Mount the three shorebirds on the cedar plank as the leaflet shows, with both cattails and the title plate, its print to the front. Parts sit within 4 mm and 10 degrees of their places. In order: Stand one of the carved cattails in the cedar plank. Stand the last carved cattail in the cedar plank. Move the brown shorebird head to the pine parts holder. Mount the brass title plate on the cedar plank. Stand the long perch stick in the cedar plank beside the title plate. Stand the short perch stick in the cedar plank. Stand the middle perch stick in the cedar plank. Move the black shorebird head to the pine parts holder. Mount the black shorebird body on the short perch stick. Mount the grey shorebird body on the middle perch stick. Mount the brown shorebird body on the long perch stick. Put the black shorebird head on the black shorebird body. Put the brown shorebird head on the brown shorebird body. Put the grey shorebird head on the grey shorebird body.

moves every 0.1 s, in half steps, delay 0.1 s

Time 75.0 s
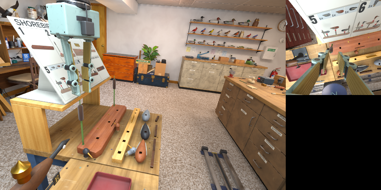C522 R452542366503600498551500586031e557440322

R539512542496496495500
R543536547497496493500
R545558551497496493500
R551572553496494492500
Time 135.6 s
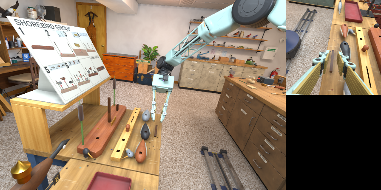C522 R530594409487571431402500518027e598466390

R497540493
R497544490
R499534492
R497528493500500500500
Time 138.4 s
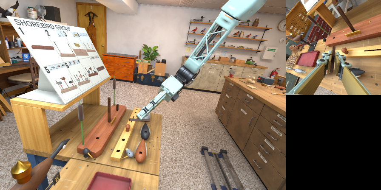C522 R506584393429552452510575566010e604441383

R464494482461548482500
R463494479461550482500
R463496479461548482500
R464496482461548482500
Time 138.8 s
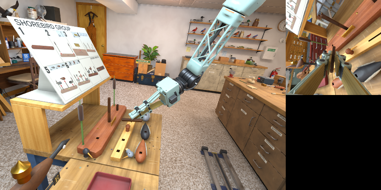C522 R498583389421550465540586531010e600436377

R464498482458548483500
R465498480457548484500
R465500480459546486500
R464500482459546486500
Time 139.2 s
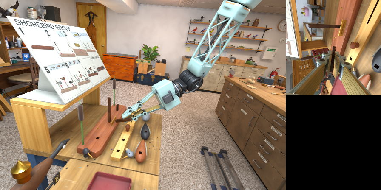C522 R491583386417550477554584490010e595433370

R464500482459548486500
R465500480459548486500
R465502480459548486500
R465502480459548486500
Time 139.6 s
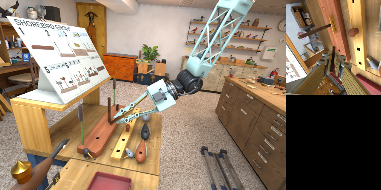C522 R482583381417555491548564440010e587428358

R465502480459548486500
R467502481459550488500
R467504481459550488500
R467506481461550490500
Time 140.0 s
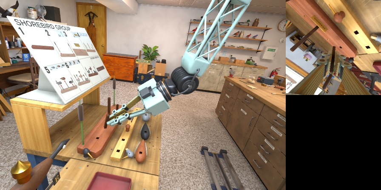C522 R474584377421561502524535409010e580425346

R467508481462548488500
R470508484465544490500
R475506487471540492500
R482508490477532494500
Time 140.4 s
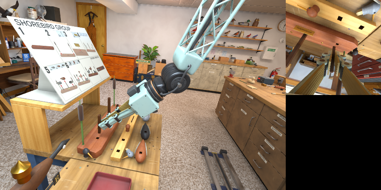C522 R468586374427568509497510401010e576423339

R487508494483522496500
R494504498491512499500
R498502499
hold
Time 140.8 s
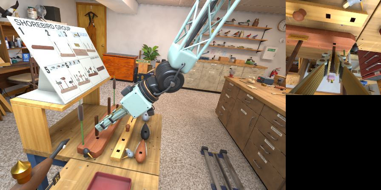C522 R466587372430571512482500402010e573423334

hold
R502508501
R503516500
R500518500
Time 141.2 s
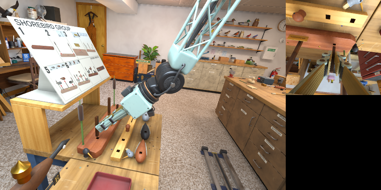C522 R467588372430571512482500402010e573424334

R500514500
R500510500
R500510500
hold
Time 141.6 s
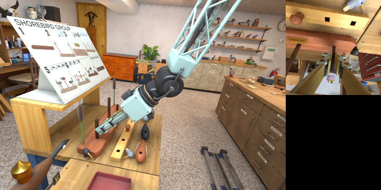C522 R467591372430571512483500402010e572426335

hold
hold
R500510500501500498500
R500518500
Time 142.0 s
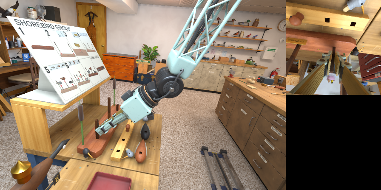C522 R467592372430571512482500402010e572427335

R500522500504500498500
R501520498506500499500
R501512498
R500504500500500500514
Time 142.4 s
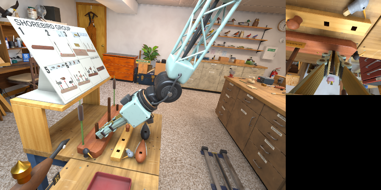C522 R467596372431571514483503402010e570429335

hold
R500502500500500500500
hold
R503498500
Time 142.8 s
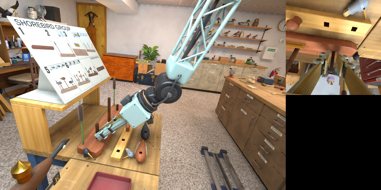C522 R467596372431571514483502402024e569430335

R520484497
R537472492
R550470484500498503500
R552480475499494504503
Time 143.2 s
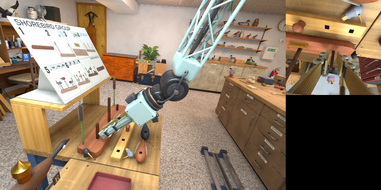C522 R474592370430570514483503402024e573424335

R542482461499490509500
R526476450500484514505
R499478443498482516500
R473482444497480518500
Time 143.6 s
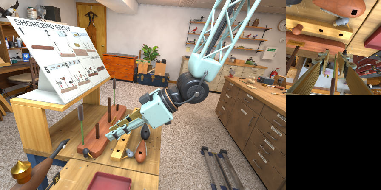C522 R480587362424565509490502401030e576421335

R442490450498478520500
R424496461498478520500
R420506478500484514500
R433508492499492509503
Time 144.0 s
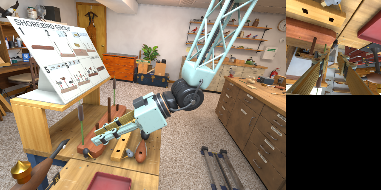C522 R467586352416555498504502400030e572426335

R461506500
R487502501
hold
hold
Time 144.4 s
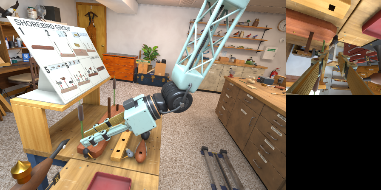C522 R460587352415553495506501400033e569432335

hold
hold
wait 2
R493520500
R488540499500498500500
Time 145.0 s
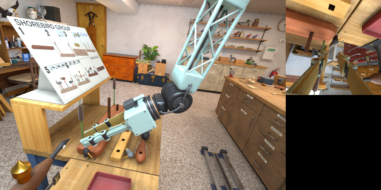C522 R460587352415552495506501400033e568432335

R486544500
R490534500
R491526499
R492526497
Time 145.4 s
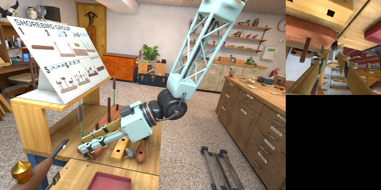C522 R458595352415552494507501400033e565439337

R496514499
hold
hold
R501500498500500500467
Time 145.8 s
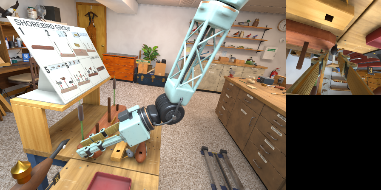C522 R457598352415552495507501400033e563443337

hold
R500500500
hold
hold
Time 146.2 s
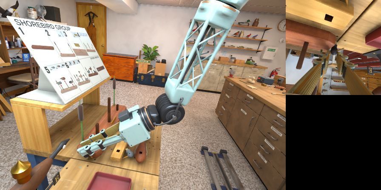C522 R457598352415552495507501400022e563443337

hold
R500496500
R500474500500498500500
R503450502500492500500
R515434510500484500500
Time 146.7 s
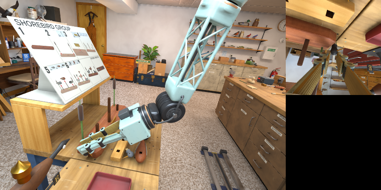C522 R457594352415552494508501400022e564441337

R527434521498478499500
R542448534498476499500
R555466544498474499500
R570486554497472500500
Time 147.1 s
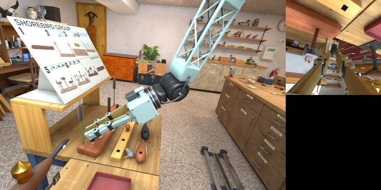C522 R465581358417553481524502403022e576430346

R579502561497468500500
R583518563497468500500
R578530562497468500500
R560538550499474502500
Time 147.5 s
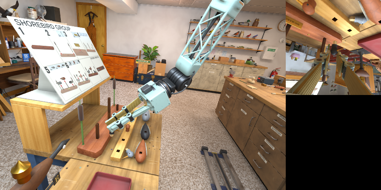C522 R480583370423553465542501409022e585433360

R543538536500480500500
R522524518
R508508506501498498500
hold
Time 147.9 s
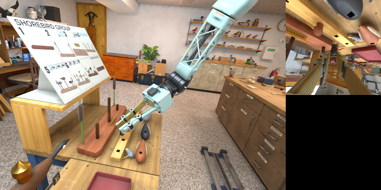C522 R488589376427552455554501416022e590442372

hold
hold
R505512503501500498500
R511520505502500497500
